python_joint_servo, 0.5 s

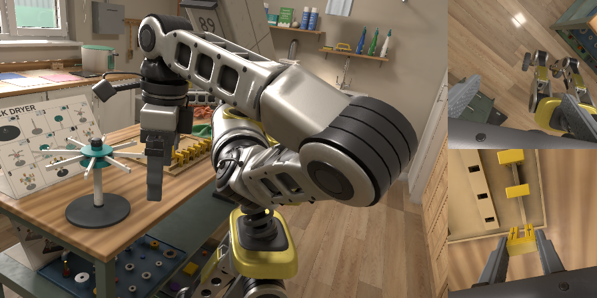R joints 99 110 -103 114 -95 86 122, 255 -506 121, 0 0 -100, -89 46 0, 35. L joints 26 124 21 131 -34 100 -135, 198 276 388, 0 0 -100, 0 -100 0, 110. Torso joints 412. Base. Camera 141 748 631, -8 -93 -37, -99 4 11
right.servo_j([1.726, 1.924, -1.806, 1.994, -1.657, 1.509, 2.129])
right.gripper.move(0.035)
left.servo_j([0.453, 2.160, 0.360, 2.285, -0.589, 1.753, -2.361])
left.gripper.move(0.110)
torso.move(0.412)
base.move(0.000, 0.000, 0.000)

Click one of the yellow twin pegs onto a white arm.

right.servo_j([1.770, 1.640, -1.632, 1.990, -1.530, 1.705, 2.185])
right.gripper.move(0.000)
left.servo_j([0.453, 2.159, 0.359, 2.285, -0.589, 1.753, -2.360])
